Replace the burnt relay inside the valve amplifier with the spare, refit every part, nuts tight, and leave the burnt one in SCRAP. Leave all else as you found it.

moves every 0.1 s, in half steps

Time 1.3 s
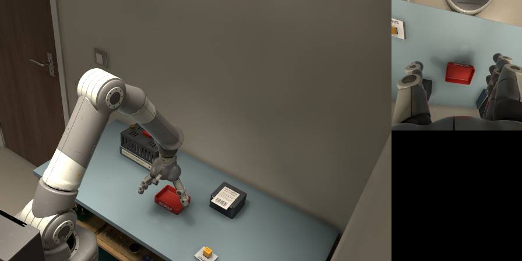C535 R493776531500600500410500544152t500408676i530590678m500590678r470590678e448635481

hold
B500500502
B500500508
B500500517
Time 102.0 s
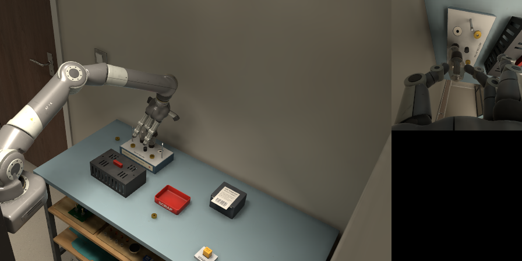C535 R471767631484596522450511414034t500470675i530598675m500527678r470600675e396677574

R425490514483486457500i500498500r500498501
R425500514481486457500
R425508516482486455500i500498501r500498501
R425514514480486455500
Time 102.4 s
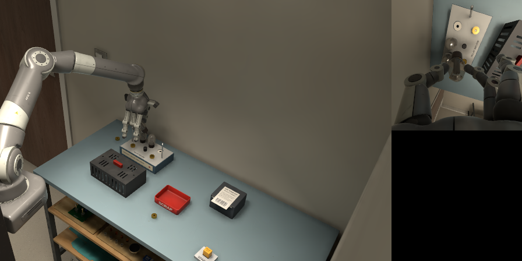C535 R456766634513598511463515408034t500470675i530596675m500527678r470598675e366671577

R423520516478484455500
R421530516476484452500
R417538517474486452500
R415544517472486452500
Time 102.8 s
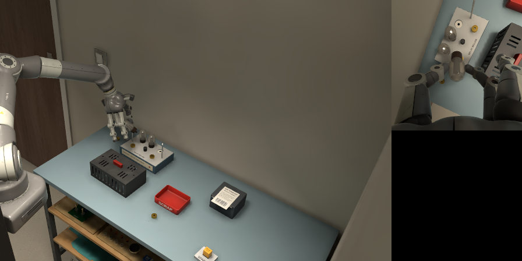C535 R439772637545589498478509403034t500470675i530596676m500527678r470597676e334683579

R417552519470486450500
R419562518470488452500
R423570516470490456500
R429582515471490460500
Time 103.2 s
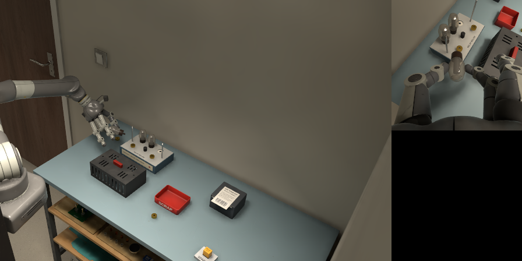C535 R422784641573567487488493401034t500470675i530595676m500527678r470597676e312714575

R440602512474492464500
R457604508481496473500
R479584503490498487500
R496558499e516530500
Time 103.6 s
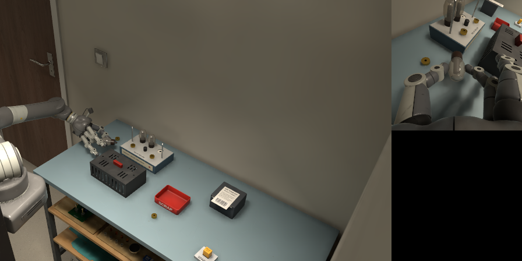C535 R413804643585549481489481402034t500470675i530595676m500527678r470597676e312739572

R502536498e511502506
R500520500e505494505
R500508500
hold
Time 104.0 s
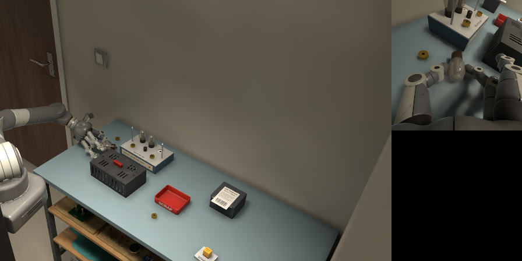C535 R413809643585549481490481402034t500470675i530595676m500527678r470597676e314740573

hold
hold
Rt500510497m500484495
Rt500501500m500498500
Rt500499500m500501500
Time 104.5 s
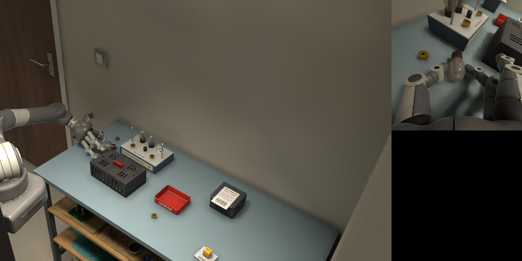C535 R413809642585549481490481402035t500470676i530595676m500528678r470597676e314740573

Rt500497500m500502500
Rt500496500m500503500
R500500500t500494500i500507497m500506500r500506497
Rt500495500i500517490r500516491
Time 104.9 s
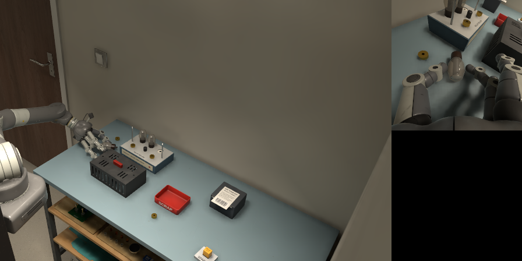C535 R413809642585549481490481402043t500466676i530597676m500532678r470598675e314740573

Rt500495500i500521487r500520487
Rt500496500i500518487r500516488
Rt500496500i500512490r500509492
R500492500i500507494r500508493
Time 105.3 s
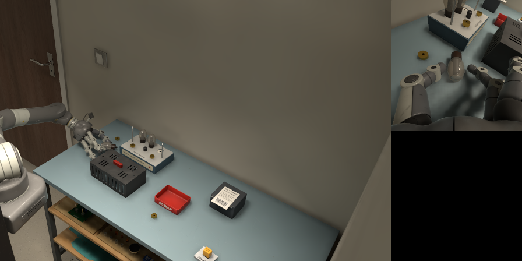C535 R413809642585549481490481402050t500463675i530619661m500536678r470615665e314740573

R500472500t500496501i500505496
R502442500502500502500t500499501r500508494
R508414499503500504500t500501500i500501499r500507494
R521402497510502513500r500505496
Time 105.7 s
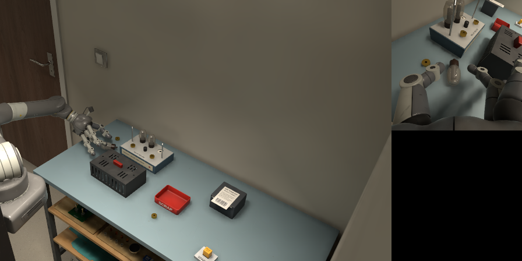C535 R414797643584551482490482402052t500460676i530624657m500536678r470621660e310731572

R541406495519506527500r500503497
R559420494525510538500r500502498e530374520
R568438493529512542500r500502498
R570454493530512544500r500504496
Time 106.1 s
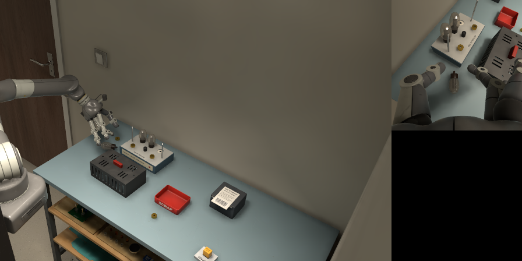C535 R424781642568573488487497401051t500461676i530624657m500536678r470622660e316705577

R568462493528512544500
R568468491527514544500
R568474493526514546500r500504496
R568478493524514548500
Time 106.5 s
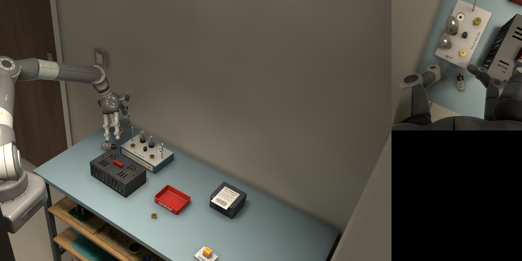C535 R438774640539592500475511404051t500461676i530624657m500536678r470622660e340681579

R568482493522514547500
R568486493522516547500
R568490493520516547500
R565494494518514547500
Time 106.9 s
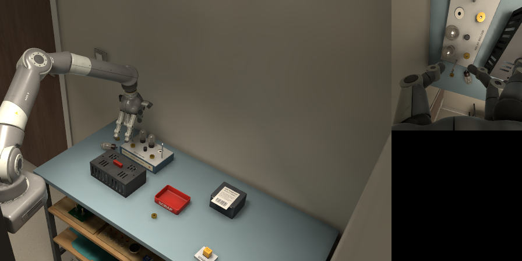C535 R452771639506599513459514410051t500461676i530624657m500536678r470622660e370672578

R566500492516514548500
R566506492516514548500
R566516492514514548500
R557524493510514546500
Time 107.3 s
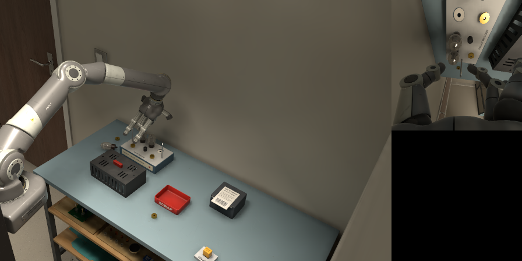C535 R466771638474593524446506416051t500461676i530624657m500536678r470622660e402681572

R539532493508510533500
R521532495507506521500
R504518499
hold
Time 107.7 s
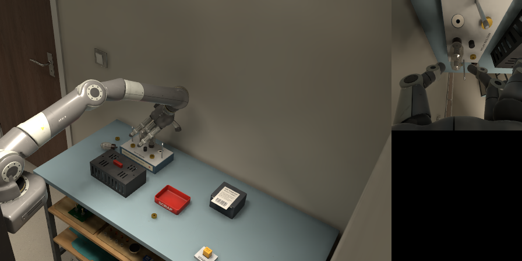C535 R472776637460587530441500419051t500461676i530624657m500536678r470622660e418693567

hold
hold
R500502500
hold
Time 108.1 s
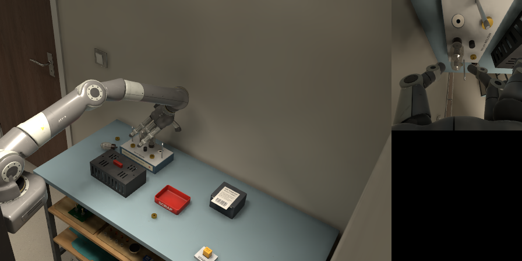C535 R472777637460587530441500419051t500461676i530624657m500536678r470622660e417693567

hold
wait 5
R500518502
R500538502
R500552502498498500500
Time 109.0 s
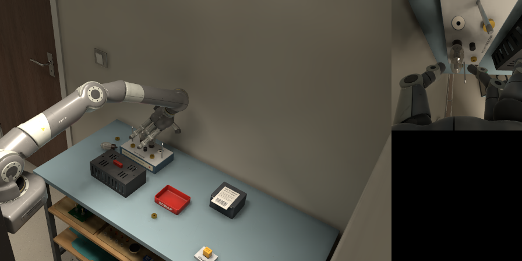C535 R472781638460587530441500419051t500461676i530624657m500536678r470622660e418695568

R500554500
R500542500
R500526498
R500512498
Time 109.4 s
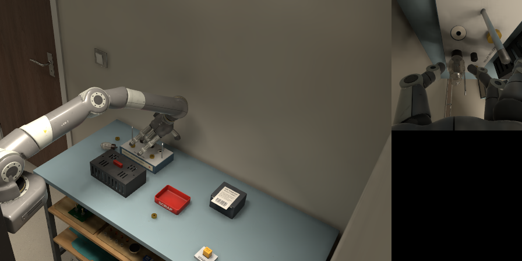C535 R472790638459587529442499419051t500461676i530624657m500536678r470622660e419701568

hold
hold
hold
R500500500t500508500m500491500r500503497
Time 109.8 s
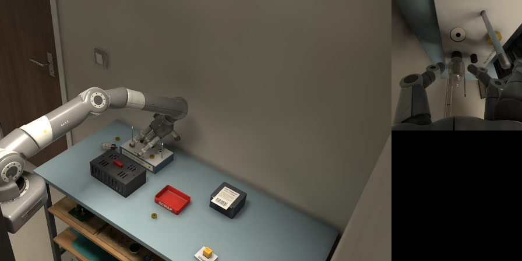C535 R472790638460587529442500419051t500461676i530624657m500536678r470622660e419701568

Rt500512500m500488500
Rt500512500m500488500
Rt500505500m500499500
Rt500503499i500499501m500492498r500503497
Rt500510496i500494505m500481493r500499500
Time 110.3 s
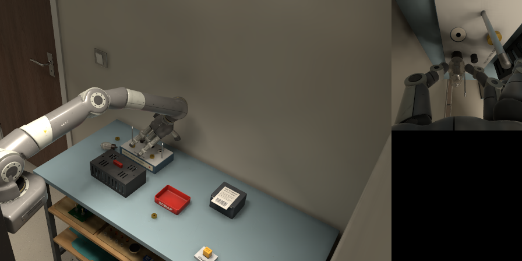C535 R472790638460587529442500419036t500469676i530624657m500529679r470621660e419701568

Rt500517494i500493506m500470488r500496503
Rt500519493i500492506m500470487r500494505
R500494500t500519494i500492506m500469488r500495504
R500486500i500492506r500496502
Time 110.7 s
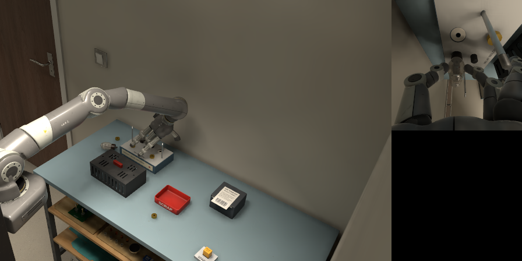C535 R472791638460587529442499419033t500470676i530615664m500527678r470612667e419701568

R500474500i500492505m500470488r500497502
R500460500502500500500i500492505r500497502
R492444497501500496500i500492505r500494504
R476434495496496487500i500492505r500496503
